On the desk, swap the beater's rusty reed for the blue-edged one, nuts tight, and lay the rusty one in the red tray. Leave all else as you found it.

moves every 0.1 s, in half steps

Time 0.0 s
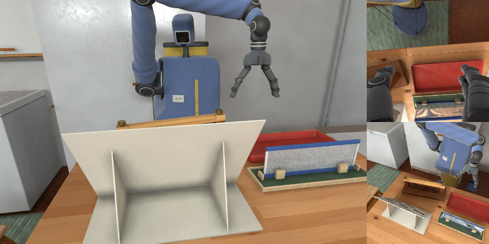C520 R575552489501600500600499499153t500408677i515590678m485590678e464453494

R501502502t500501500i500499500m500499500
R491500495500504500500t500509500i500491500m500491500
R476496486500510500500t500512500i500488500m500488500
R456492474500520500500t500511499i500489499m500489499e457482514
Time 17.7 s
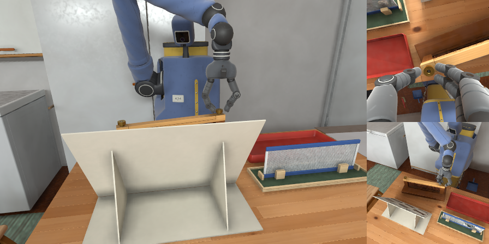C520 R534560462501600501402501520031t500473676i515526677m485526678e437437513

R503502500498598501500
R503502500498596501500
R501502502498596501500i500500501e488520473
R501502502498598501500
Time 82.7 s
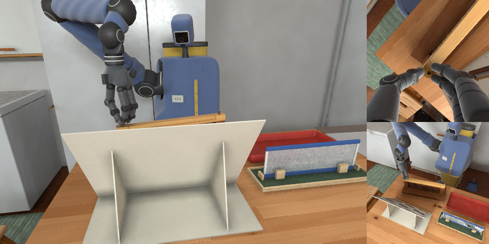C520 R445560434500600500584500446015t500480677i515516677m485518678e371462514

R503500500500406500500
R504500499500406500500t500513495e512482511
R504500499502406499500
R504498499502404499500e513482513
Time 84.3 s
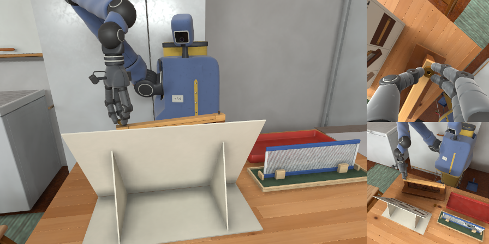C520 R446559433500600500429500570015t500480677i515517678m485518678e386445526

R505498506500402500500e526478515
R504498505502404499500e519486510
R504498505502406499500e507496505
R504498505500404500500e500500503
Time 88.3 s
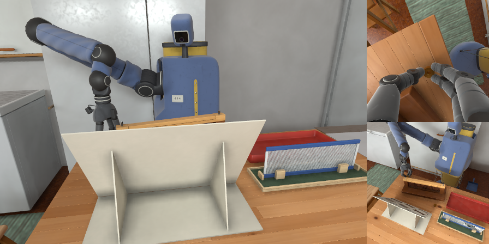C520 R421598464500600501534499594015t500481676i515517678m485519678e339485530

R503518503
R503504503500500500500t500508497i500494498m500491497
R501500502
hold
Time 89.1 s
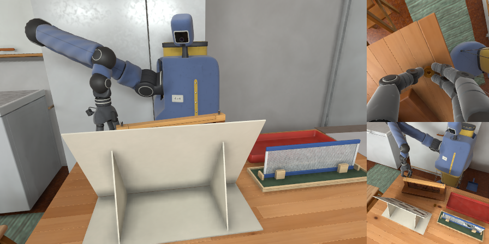C520 R420600464500600500535500594018t500479677i515518678m485520679e339486529

Rt500497500i500503500m500503500
Rt500496500i500504500m500504500
Rt500492500i500509500m500508500
Rt500494500
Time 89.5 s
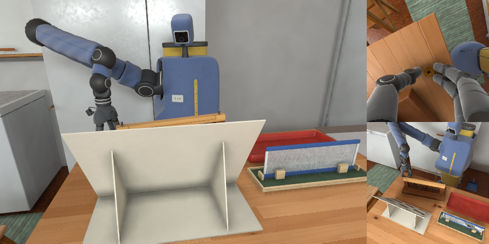C520 R420600464500600500535500594030t500473677i515524678m485526679e339486529

Rm500504499
hold
R503498503t500498500i500503500m500502500
R504480502t500492500i500509500m500508500
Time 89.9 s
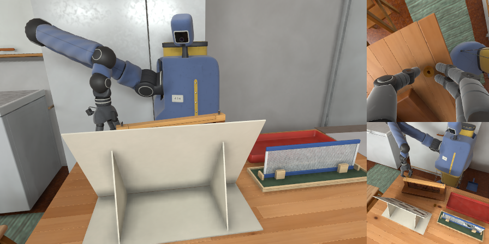C520 R420600465500600500535500594035t500470677i515528678m485528678e339486529

R506458501i500508500
R516434497500496500500e512468521
R527418496500490500500e525454518
R540412493500486500500e535448508
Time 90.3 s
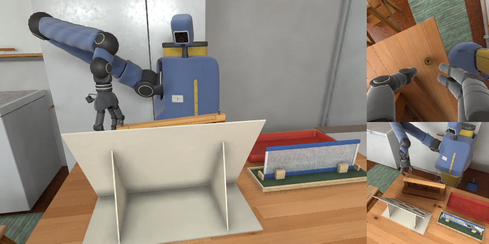C520 R425584464500600500530500596051t500463677i515536678m485536678e342479532

R551412489500482500500e544444500
R557414487500480500500e550446498
R557414487500478500500e551448499
R557418487500476500500e553448498
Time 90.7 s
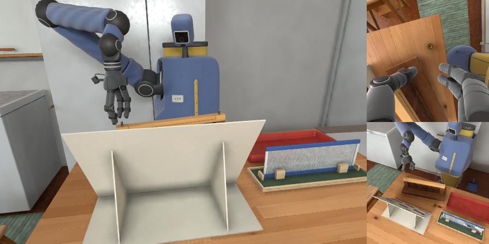C520 R436564461500600500514500599051t500463677i515536678m485536678e353466532

R561420486500476500500e556448495
R574436483502476499500e563454485
R586456481502476499500e568462472
R593478478500476500500e569470461
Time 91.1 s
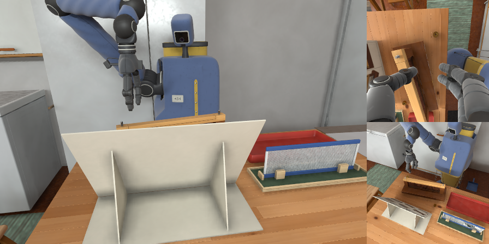C520 R453551457500600500495500600051t500463677i515536678m485536678e368455528

R600494477500476500500e570476453
R600502477499478498500e569482451
R600504477499478498500e568486454
R599504478499480498500e570490456
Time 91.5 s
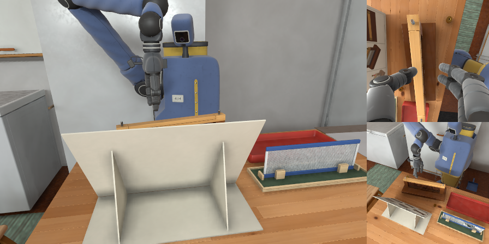C520 R475551451499600500478499597051t500463677i515536678m485536678e385450518

R594504479499484498500e565494459
R573506484499490498500e549498468
R549508491500494497500e531502477
R526508497
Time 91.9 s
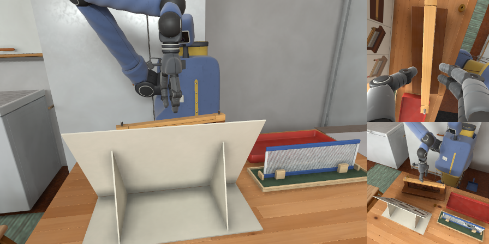C520 R490552448499600501471499596051t500463677i515536678m485536678e398449510

R508504501
hold
hold
hold
hold
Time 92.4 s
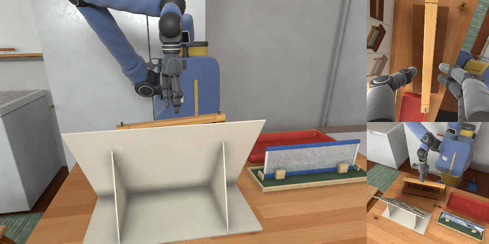C520 R490552448500600501471500596051t500463677i515536678m485536678e398449509

hold
R501520502t500501500i500499500m500499500
R501538502
R500548500498500501500
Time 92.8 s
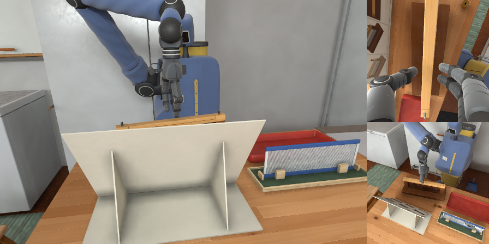C520 R490558447500600500471500596050t500463677i515535678m485535678e398451507

R501550502i500499500m500499500
R503542503
R501530502
R501514502e496502498
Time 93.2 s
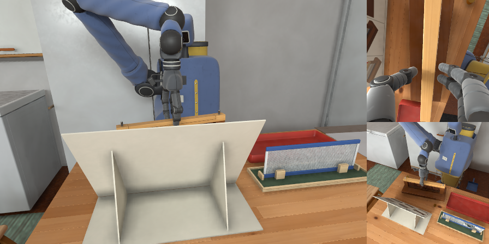C520 R489566447500600500471500596049t500464677i515535678m485535678e397455503

Re498498504
hold
hold
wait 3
Rt500506500i500495500m500495500
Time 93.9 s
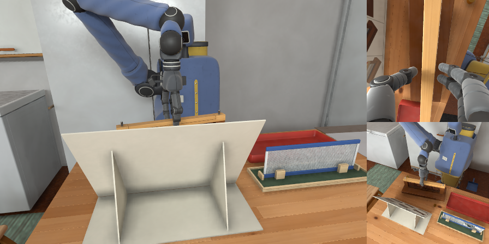C520 R489566447500600500471500596049t500464677i515535678m485535678e397455503

hold
Rt500506500i500495500m500495500
Rt500506500i500495500m500495500
Rt500506500i500495500m500495500
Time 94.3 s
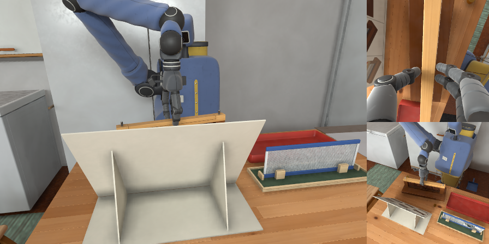C520 R489566447500600500471500596034t500472677i515528678m485528678e397455503

Rt500506500i500495500m500495500
Rt500506500i500495500m500495500
Rt500505498i500496499m500497499
Rt500514494i500489496m500489496
Rt500524489i500481493m500482493
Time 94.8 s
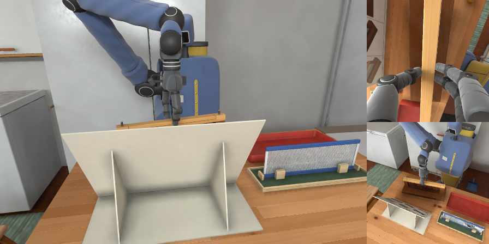C520 R489566447500600500471500596028t500476677i515525678m485526678e397455503

Rt500527488i500479492m500479492
hold
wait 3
R503498500
hold
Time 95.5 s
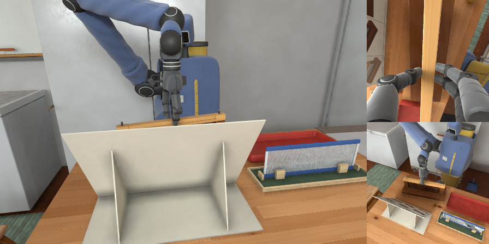C520 R489566447500600500471500596026t500477676i515525678m485525678e397455503

hold
hold
R503488503
R503476503
R503470503
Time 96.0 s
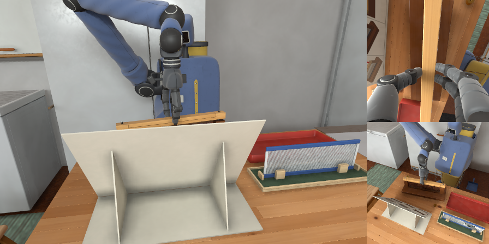C520 R489563447500600500471500596026t500477676i515525678m485525678e397454504

R501468502
R503468500
R501466502
R493458495e500480526
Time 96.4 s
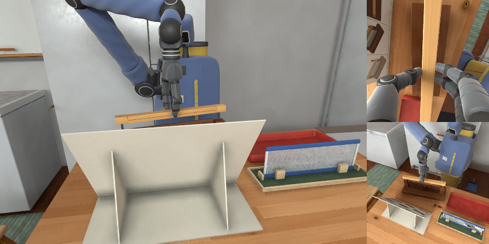C520 R489557447500600500471500596026t500477676i515525678m485525678e398451507

R481446490500502500500e498476533
R458440478500516500500e491480533
R437440464498532501500
R425450456498546501500
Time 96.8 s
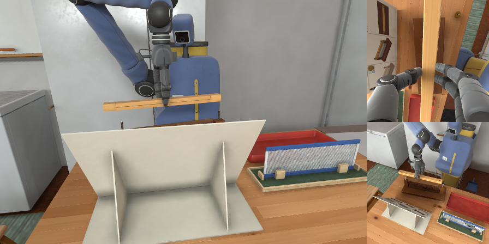C520 R480543442500600500483500598026t500477676i515525678m485525678e395447514

R421456454501556502500e487496519
R418462454500564503500e503480529
R419462453500570503500e508480525
R418462454500574503500e502492512
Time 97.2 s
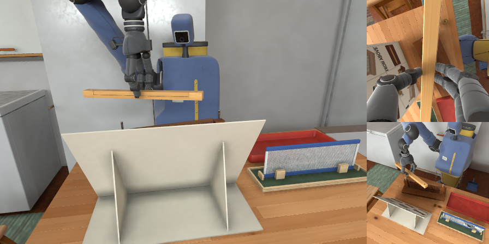C520 R462534431501600500530500596026t500477676i515525678m485525678e393445519

R416466452500574503500e513488513
R415466451498574504500e520486509
R416464452498574504500e525486505
R415476451498572504500e527490498
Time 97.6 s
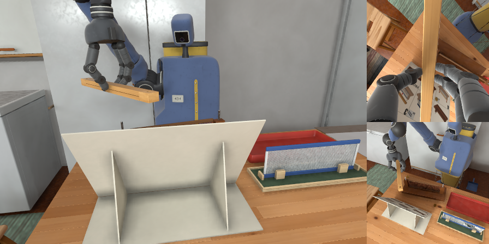C520 R443526420501600500576499565026t500477676i515525678m485525678e395443521

R412486450498568504500e517502483
R412494450500560503500e506516469
R412504450500554503500e501522463
R425528456498538504500e488528463
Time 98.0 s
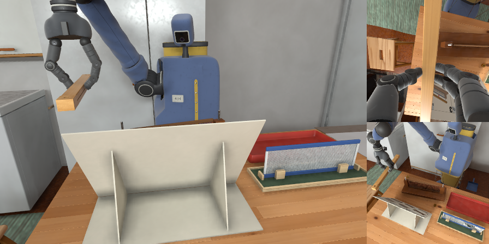C520 R423525408501600501597499523026t500477676i515525678m485525678e396446516

R441556466498522504500e470536467
R465582482498510501500e456542474
R489600496e447544479
R503606503498500501500e447546479
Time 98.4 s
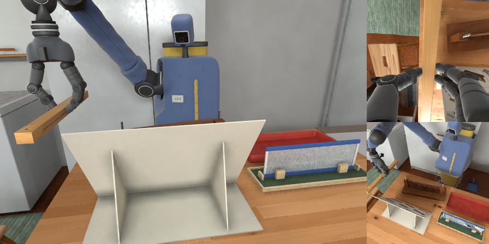C520 R414541403500600500599500513026t500477676i515525678m485525678e387454511

R505606503e446552475
R505606503e445560471
R503606503e450558471
R503604503e460554473
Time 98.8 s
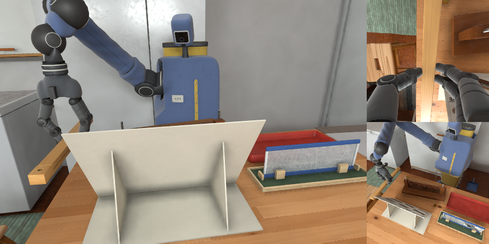C520 R414565403499600500599501512026t500477676i515525678m485525678e376466506

R502602506e467550476
R504602505e468554474
R503598503e458572468
R503586503e463568471
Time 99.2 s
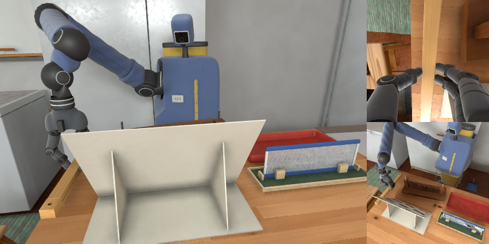C520 R415588403499600500599501512026t500477676i515525678m485525678e368478500

R500568503
R503544503
R503528503
R503514503
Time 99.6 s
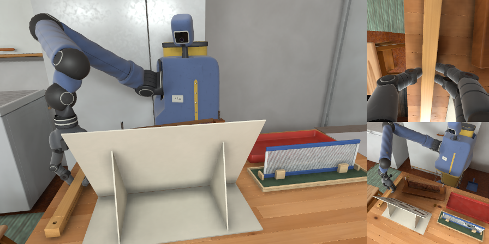C520 R414599403500600500599500512026t500477676i515525678m485525678e364485497

hold
hold
Rt500519493i500484495m500484495
R501500502t500507498i500494499m500494499
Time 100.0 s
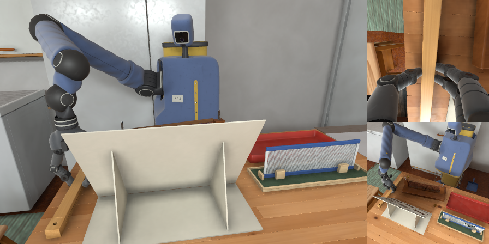C520 R414600403500600500599500512026t500477676i515525678m485525677e364486497

Rt500499500i500501500m500501500
Rt500498500i500502500m500502500
Rt500497500i500503500m500503500
Rt500497500i500504500m500504500
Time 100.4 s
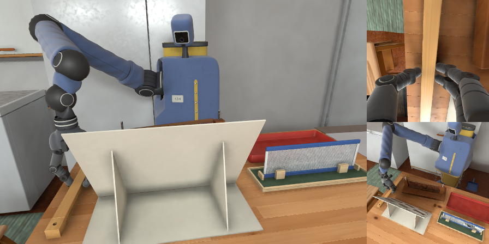C520 R414600403500600500599500512032t500473677i515528678m485528678e364486497

Rt500488500i500510500m500510500
Rt500490500i500508500m500508500
hold
hold
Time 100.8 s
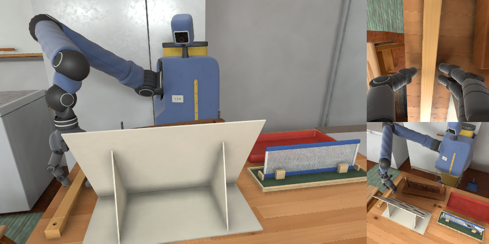C520 R414600403500600500599500512051t500463677i515536678m485536678e364486497

R501478502t500509500i500490500m500491500
R504454502500498500500t500504500i500497500m500498500
R511428507500490500500t500512497i500491498m500491498e517462514
R519412510500480500500t500505500i500495500m500495500e527450520
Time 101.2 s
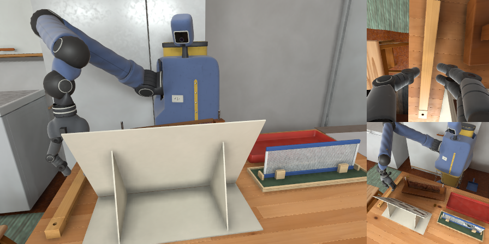C520 R415588404500600500598500518035t500472675i515529677m485530677e365481499

R530404517502470499500m500496500e529448523
R536408522502464499500i500497501m500497501e532448523
R540410524502458499500t500506499i500495499m500496499
R544412526502454499500t500516494i500488496m500488496
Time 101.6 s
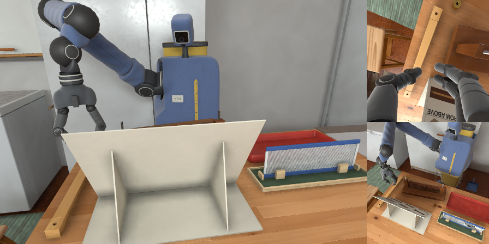C520 R423567408501600500589499546026t500476676i515524678m485525677e371469505

R549412527502452499500t500499500i500501500m500499500
R550414529503450497500i500503501e550444523
R559426534504450499500i500506502
R569444539504448499500
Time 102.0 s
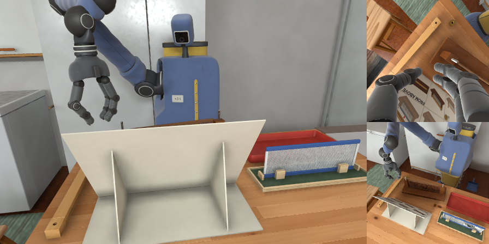C520 R435550415502600502565498576028t500474676i515524678m485524677e381457511

R579470546503446497500
R586490551503446497500e532474510
R590498553503448497500e536476506
R592500551503448497500
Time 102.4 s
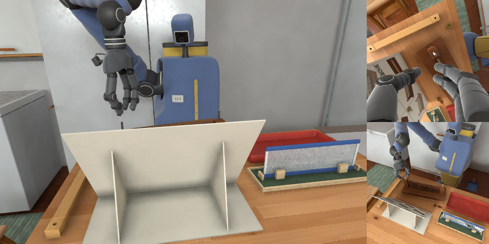C520 R454547426501600504529496596029t500473676i515524678m485524678e389451514

R591504554504450499500
R590508553504452499500
R590518553502454499500e535486495
R586524551502458499500e531490493
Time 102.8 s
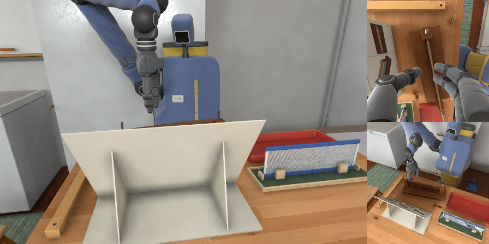C520 R471549436499600506496494600029t500473676i515524678m485524678e397447514

R583528551503462497500e530496486
R577528546503470497500
R561526536502480499500
R540522524502488499500
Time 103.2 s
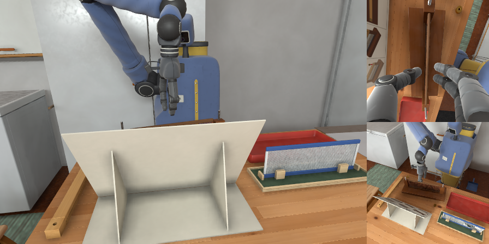C520 R487554446497600507473493596029t500473676i515524678m485524678e404446511

R520514512
hold
R503500503
hold
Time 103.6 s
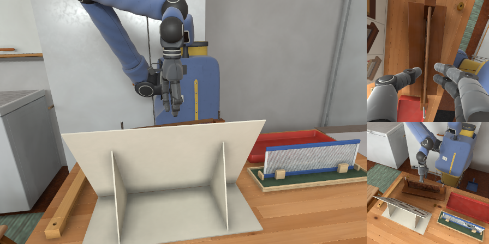C520 R489556447498600507471492595029t500473676i515524678m485524678e405447510

hold
hold
hold
R501522502t500502500i500499500m500499500
R503542500t500510497i500493498m500493498
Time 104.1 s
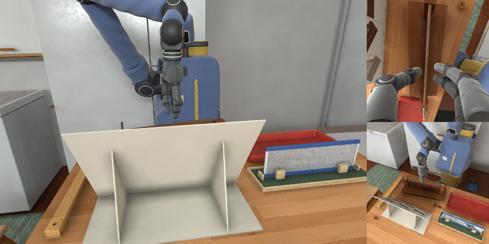C520 R489559447498600508471492595027t500474676i515524678m485524678e404447509

R502552499t500502500i500498500m500499500
R500554500t500511497i500491498m500492498e493518479
R501544502t500498501i500501501m500501501
R503530503t500506498i500496499m500496499
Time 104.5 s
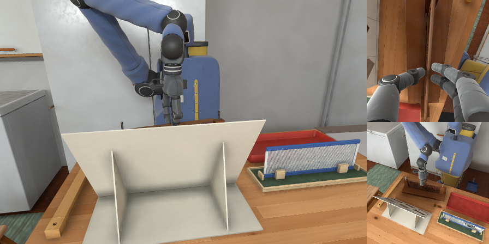C520 R489569447498600508471492595015t500481675i515519677m485519677e404452503

R503516503t500495502i500504501m500503501
Rt500496502i500503501m500502501
hold
hold
hold
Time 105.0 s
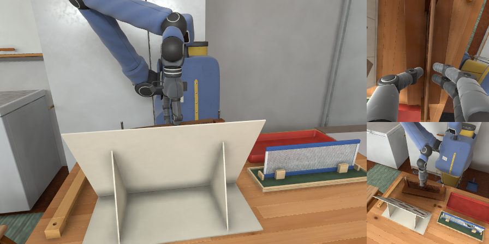C520 R489570447498600507471492595021t500478677i515521678m485521678e403453502

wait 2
Rt500505500i500495500m500496500
hold
Rt500505500m500496500
Rt500505500i500495500m500496500
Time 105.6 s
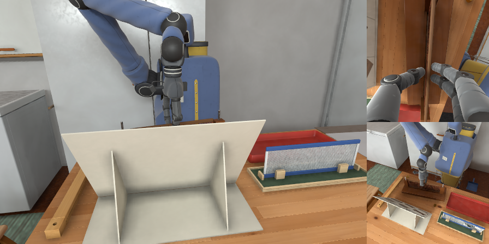C520 R489570447498600507471492595012t500482677i515517678m485517678e403453502

Rt500505500i500495500m500496500
Rt500505500i500495500m500496500
Rt500505500i500495500m500496500
Rt500500499i500500499m500496500
Rt500506497i500495498m500496498
Rt500517492i500487494m500489495
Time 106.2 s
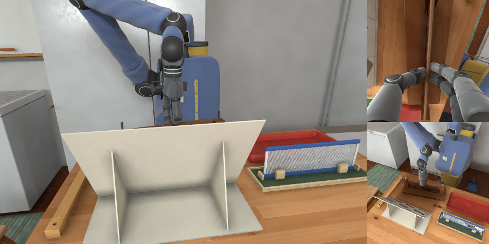C520 R489570447498600507471492595005t500486677i515513678m485513678e403453502

Rt500527486i500480491m500482491
Rt500528485i500479490m500480491
Ri500478490
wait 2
R501488502
